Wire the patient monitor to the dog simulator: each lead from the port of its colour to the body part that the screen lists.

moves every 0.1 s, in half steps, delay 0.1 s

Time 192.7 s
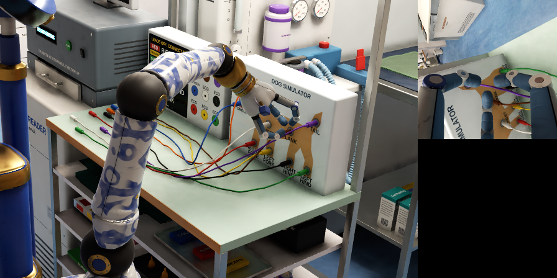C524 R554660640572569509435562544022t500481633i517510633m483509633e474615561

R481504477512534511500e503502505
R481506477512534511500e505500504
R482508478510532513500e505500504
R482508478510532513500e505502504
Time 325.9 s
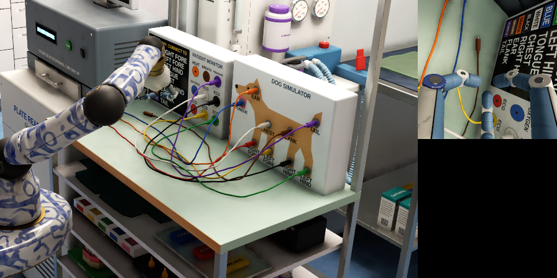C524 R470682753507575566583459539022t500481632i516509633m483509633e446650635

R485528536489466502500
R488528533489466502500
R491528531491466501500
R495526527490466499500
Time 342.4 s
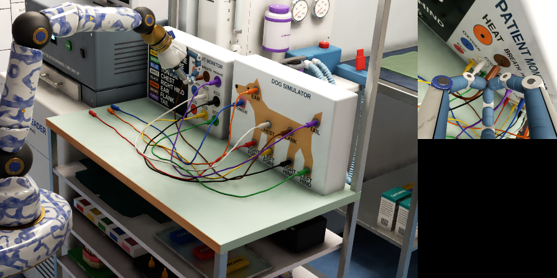C524 R496664740559574532574467441004t500489633i509505631m493506634e397616668

R509500506
R506500506
R505500504
R507500503
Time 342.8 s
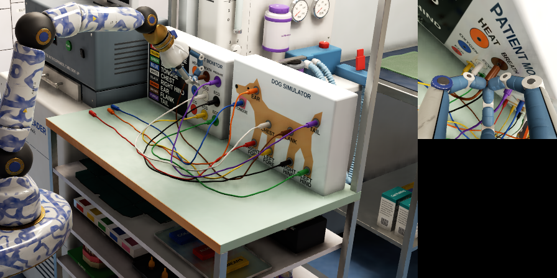C524 R497664741559574532574467441004t500489633i509505631m493505634e398616669

hold
R505502504
R504502507
R504500507
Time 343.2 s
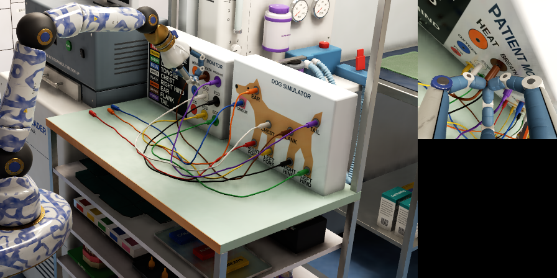C524 R498664741559574532574467441004t500489633i508505631m493505634e399616669

R503496505
R505498504
R507500503
hold
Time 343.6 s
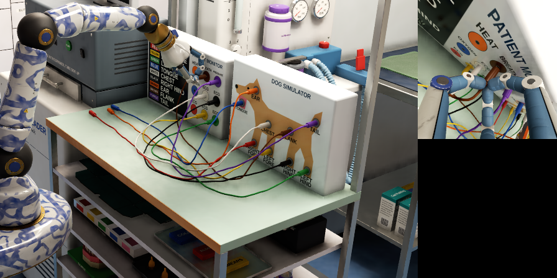C524 R498663742559574532574467441004t500489633i508505631m492505634e400616669

R506502501
hold
hold
hold
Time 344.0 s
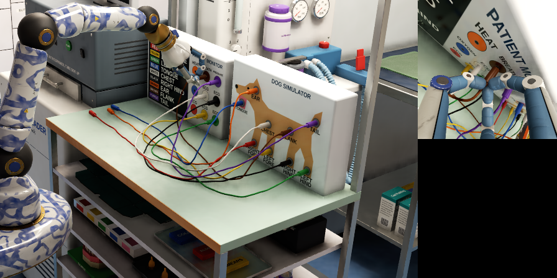C524 R498664742559574532574467441005t500489633i509505632m492505634e400617669

hold
hold
hold
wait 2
R501500502
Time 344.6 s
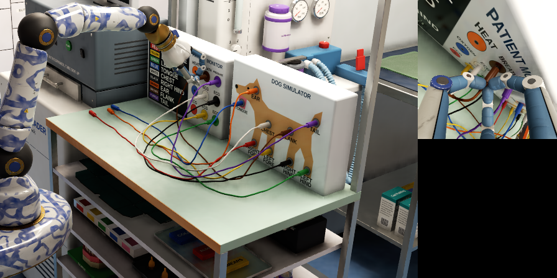C524 R498664742559574532574467441005t500489633i509505632m492505634e400617669

R500500500m502498498
R500502500502498496500t500500499i501500500m499500498
R500502500505494492500t500499500i502501501m498501499
R499504498508490490500m497501499
R499506498510488486500t500499500m498501499
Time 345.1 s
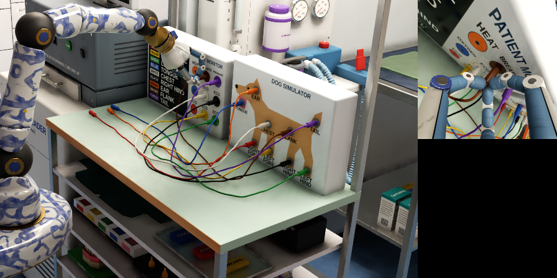C524 R498664742561571535574465443007t500488633i510506632m491506633e398616669

R499504498511486484500
R499504498510484482500
R500504500508488486500
R500504500506494491500
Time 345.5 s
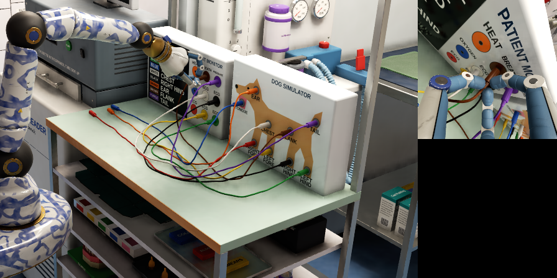C524 R498665742564560547575460448010t500488633i511507633m489507632e394615665

hold
Ri499499499
hold
Rt500505500m504497501
Rm504497500
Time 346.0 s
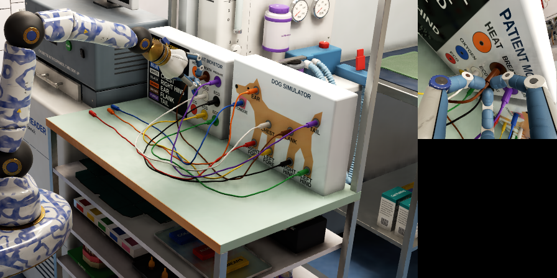C524 R498665742565557550575459448010t500488633i512507633m489507632e393615665

Rt500501500
Rt500502498i496498498m503498497
Rt500505496i493496496m506496495
Rt500506496i492496495m507495494
Rt500504497i494497497m505497496
Rt500504498
Rm505496496
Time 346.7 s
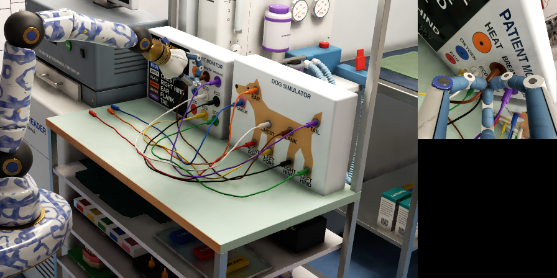C524 R498665742565557550575459448005t500490633i510506632m491505633e393615665

Rt500505497i495497497m506496495
Ri494497497m507495495
Rt500506496i493496496m508495494
hold
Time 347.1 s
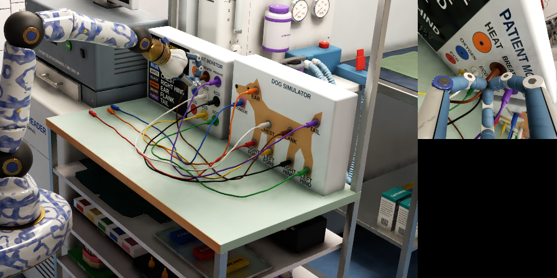C524 R498665742565557550575459448003t500491633i508505630m492506633e393615665

Rt500507495i495497497m509494493
R503496501
R503494501m510493492
R502492503t500508495i494496496
R505494504t500509494i493496495m512492491
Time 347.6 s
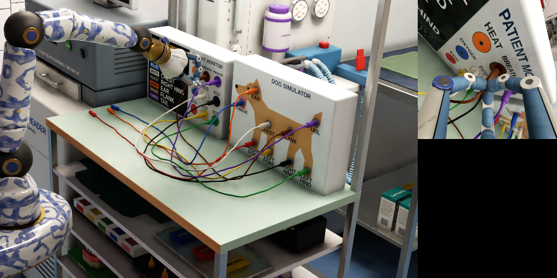C524 R498664742565558549575459448002t500491632i506504629m492506633e393615665

R508498505m512492490
R509500506t500510493i492495494m513491489
R510500508t500511493m514491489
R509500506
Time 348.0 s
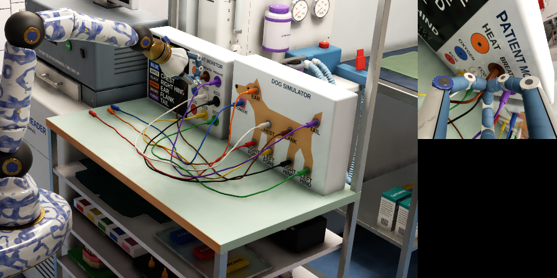C524 R499664743565558549575459448001t500491633i505503629m492506633e393615665

hold
R508502505
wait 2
R505502504t500508494i494497496m511493491
R504500502t500507496i496498498m509494494
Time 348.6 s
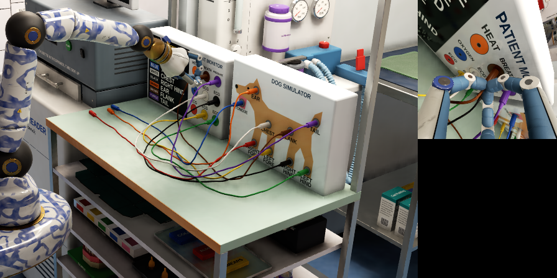C524 R499664743565558549575459448001t500491633i505503629m492506633e394615665

R502500499t500506497i498499499m507495495
R498500497t500505497i499499500m506495496
Rt500504497m506496496
R499500498t500503498i501500500m504496497
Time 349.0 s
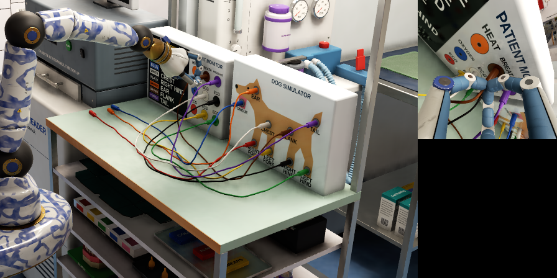C524 R499664743565558550575459448001t500491633i506504630m492506633e393615665

hold
Ri501500500
hold
Rt500500499i502501501m501498498
Rt500494499i506504502m496501499
Rt500491500i509505502m492503499
Rt500491500m491503500
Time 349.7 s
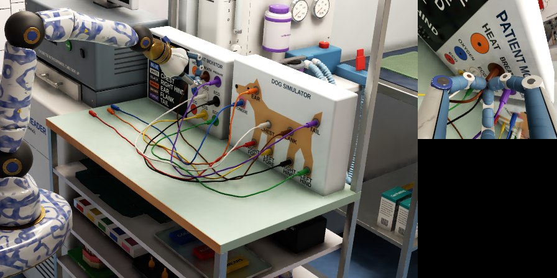C524 R499664742565558549575459448007t500488632i510506631m491506632e393615665

Ri505503501m494503500
Rt500498500
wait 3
R499500498
R495498496
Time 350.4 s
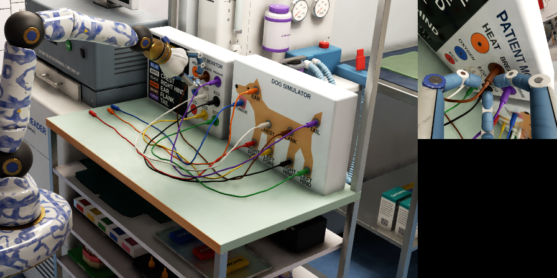C524 R498664742565558550575459448022t500481633i516509633m483510632e393615665

R489494493
R479492489500498500500
R470492486498496501500
R463492486496488500500
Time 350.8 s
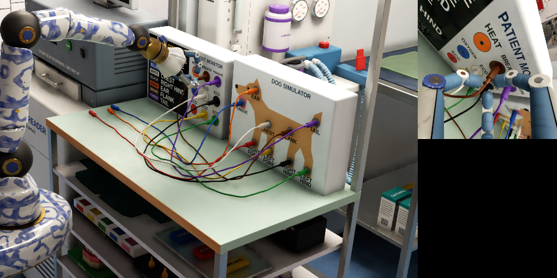C524 R496663741565557550576459449022t500481633i516509633m483510632e390614663

R455494488494480501500
R446500493492472503500
R438506499489466502500
R435508505489464502500
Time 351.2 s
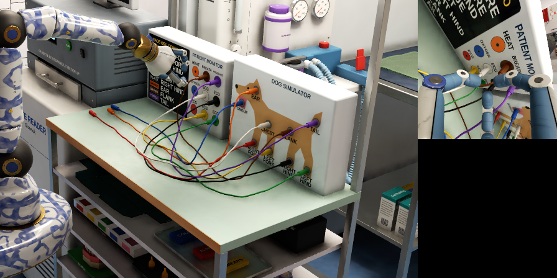C524 R485662739557560556582458462022t500481633i516509633m483510632e382614660

R433514509489464502500
R433518514488464503500
R434520515488464503500
R438524518489464502500
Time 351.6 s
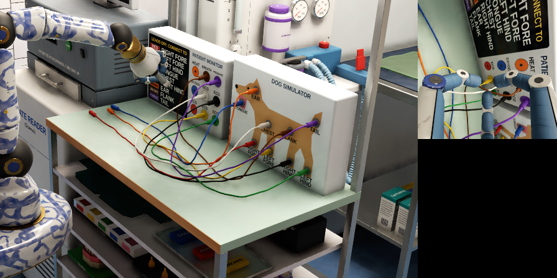C524 R470665741540565564589456489022t500481633i516509633m483510632e377614658

R439526519489464502500
R438526522488466503500
R438528522489466505500
R441530523490464504500
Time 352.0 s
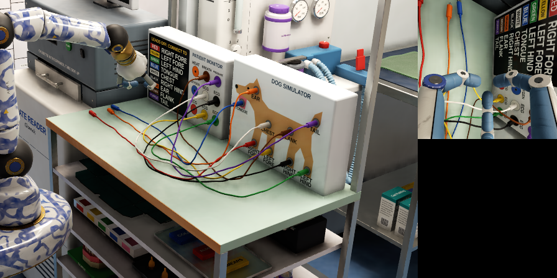C524 R455671745522572566589457517022t500481633i516509633m483510632e377614657

R445532525489464502500
R445534525489464502500
R444534528489464502500
R446538527489464502500
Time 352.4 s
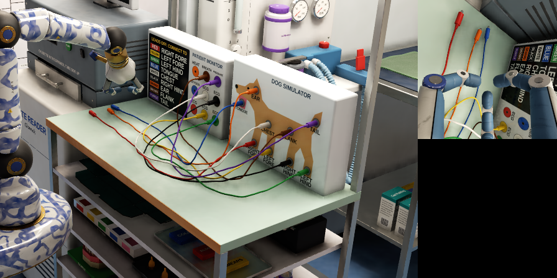C524 R442678751503577564581461544022t500481633i516509633m483510632e380614659

R449540527489464502500
R453540527489464502500
R455540526488466503500
R463540523488466503500
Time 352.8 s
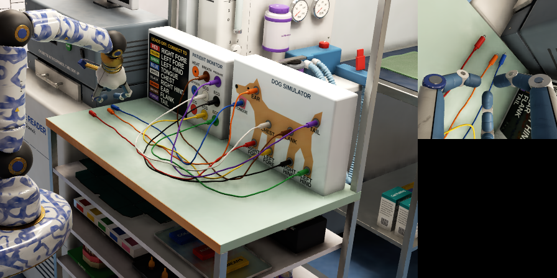C524 R430687757485582555566466567022t500481633i516509633m483510632e387614664

R471538521489466502500
R479534515492470503500
R484528512494476501500
R489522509496484500500
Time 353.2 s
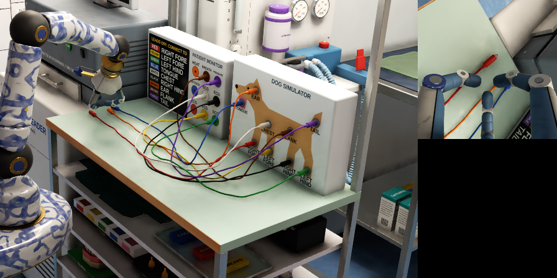C524 R423696761472586543547473584022t500481633i516509633m483510632e395616672

R493516504
R498508501
hold
hold
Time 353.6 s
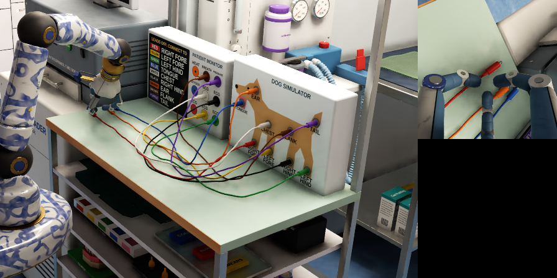C524 R421700762469587539541475588022t500481633i516509633m483510632e398617675

hold
R491504508500498500500
R483510518
R481522519500498500500
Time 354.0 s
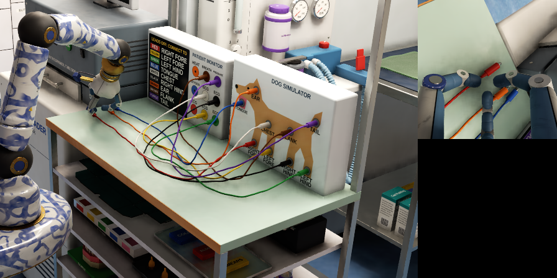C524 R420701763468587539540475588022t500481633i516509633m483510632e398617675

R483534518500496500500
R489534512
R495526503
R499514498
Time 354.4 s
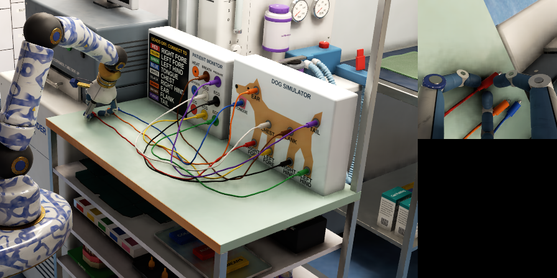C524 R417707767467587538538475589022t500481633i516509633m483510632e401619678

Rt500503500i497498500m502499501
Rt500505501i496497500m503497501
R502506499500498500500
Rt500504500m504497500
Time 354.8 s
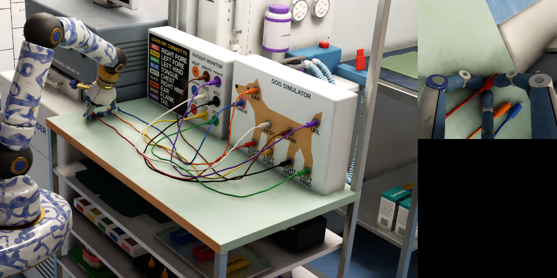C524 R416708766468586539538475589018t500485633i517509632m486509632e401619679

R503508498t500504500i495498500m504497500
Rt500499500m500499500
Rt500503498i494497497m504497497
R502508499t500503497
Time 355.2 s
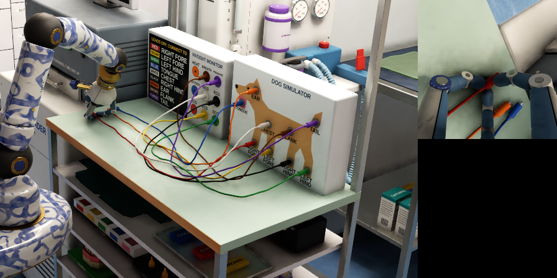C524 R417707766467586539538474589016t500487633i517509633m488507633e401619679

Rm505497497
R502504499
R502502499t500503498i497499501
R502498499t500504498i498499501m504496497
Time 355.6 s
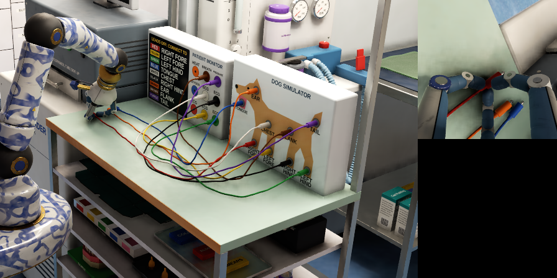C524 R417708766467586538538475589011t500488632i513507629m490507632e401619679

R500496500t500505497i498499501m505496496
R500492500i498498500m505495496
R500486500t500505497i497497499m506495495
R502482499t500505497i496497499m507495495
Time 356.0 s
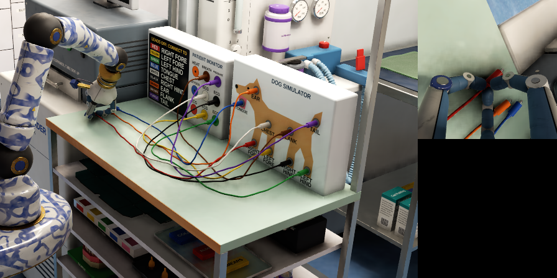C524 R417706766467586538538475589007t500490631i512506630m491506631e401619678

R500478500t500506497i494497497m508495495
R500478500t500507496i493497496m509495494
R500480500t500508496i493497496m510494493
R500488500t500508495m510492492
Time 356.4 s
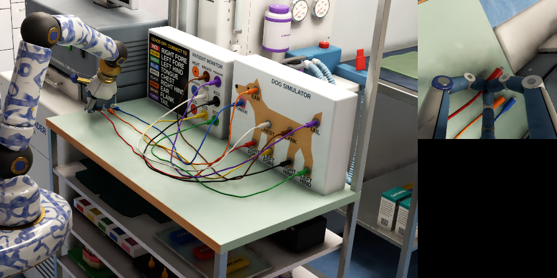C524 R417702766467587538538475589002t500491631i507504628m492507632e399618677

R500496500t500508495i495497497m511492491
Rm510492492
Rt500507496i497498499m508493493
R500498500500502500500t500505498i499499501m506494496
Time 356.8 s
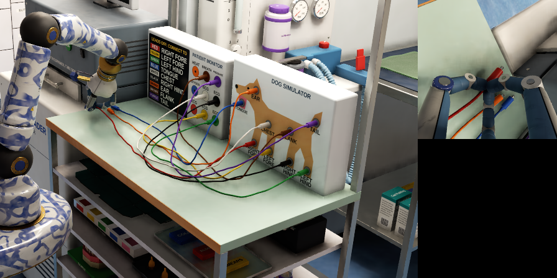C524 R417701766467587538538475589001t500492632i506504628m493507632e399618677

R500492500500506500500t500504498i500500501m505495496
R500486500502512499500t500503498i501501501m504495497
R502476499504520500500t500503499i502501502m503496498
R503468498504528500500t500502499
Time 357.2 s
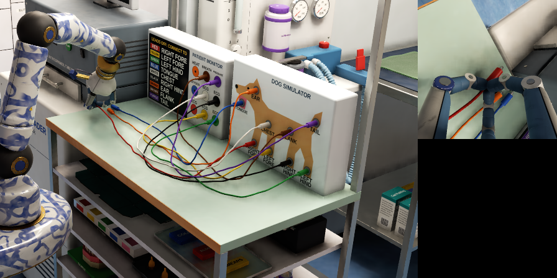C524 R417699766470586541544474586002t500492633i507504629m492507633e397617676

R508462495504534500500
R514456496504536500500
R526452493504538500500i501501501m502496498
R538454493504536500500i502501501
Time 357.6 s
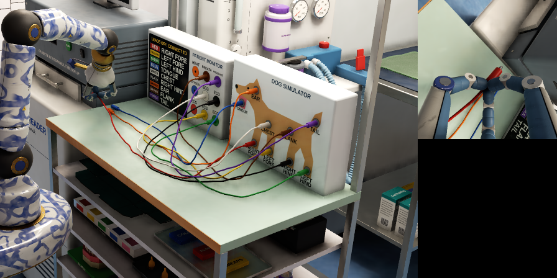C524 R420690765482585550565471571003t500491633i508505630m492507633e390615669

R550462490503536498500t500502499m502497498
R561472488503536498500
R567484486504536500500
R569494485504536500500
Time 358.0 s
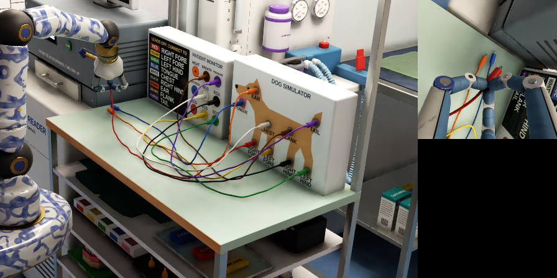C524 R432682763498583556581469549004t500491633i509505631m492507633e386614665

R566502485505536497500m501497498
R566508485505536497500i501501501
R566512485504536500500
R566518485504538500500
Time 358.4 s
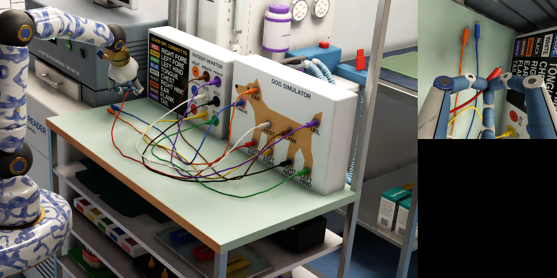C524 R446682760512581557590467527004t500491633i509505631m492507633e387614665

R563520484503538498500i501500501
R563522484503536498500
R563524484505536497500
R560526483505536497500
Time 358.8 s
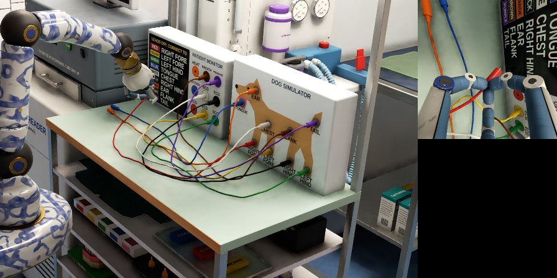C524 R463687756530579553594467496004t500491633i510506631m492507633e390615666

R557526486503536498500
R555526487504536500500
R550524490504536500500
R543518490503536498500
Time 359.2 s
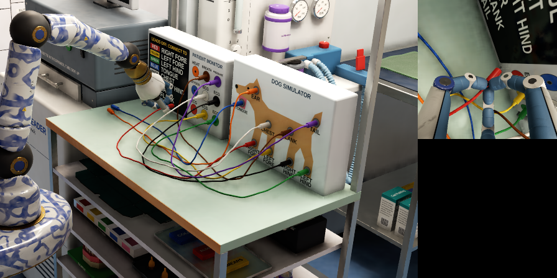C524 R476693753544577546589467469004t500491633i510506631m492507633e395616670

R538512493503532498500
R532510494503526498500
R523508495501516497500
R517504497
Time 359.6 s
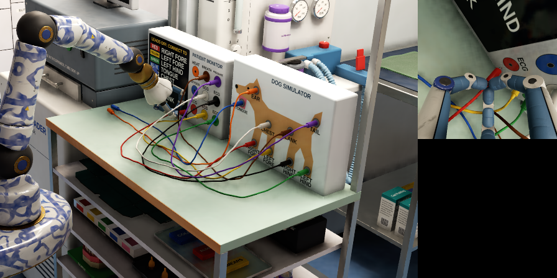C524 R484696751554576537580468450004t500491633i510506631m492507633e397617675

R511500498500502500500
hold
hold
R500496500501498497500
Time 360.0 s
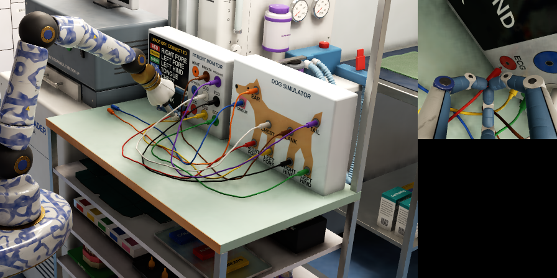C524 R486696751555576536579467448004t500491633i510506631m492507633e398618676

R503492501504496495500
R507492503504496495500
R508494505502496496500
R508496505502498496500
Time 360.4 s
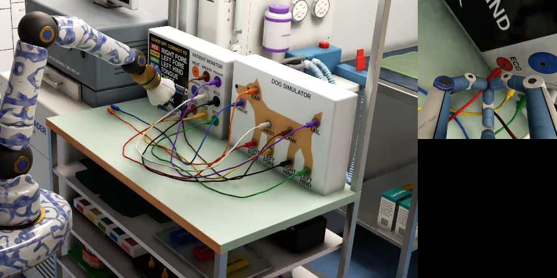C524 R487695751556573539579466450004t500491633i510506631m492507633e398617676

R508498505
R506500506
R505500504
R506498501
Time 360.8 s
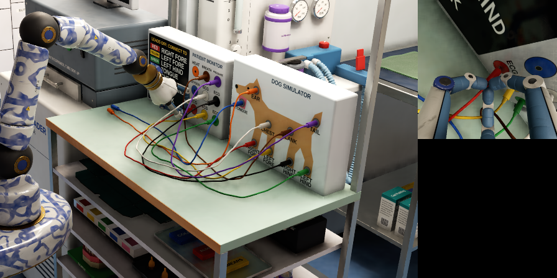C524 R489695752557572540579465450005t500491634i509505631m491506633e399618676

R506500501
R505504504
R503504505
R503500505
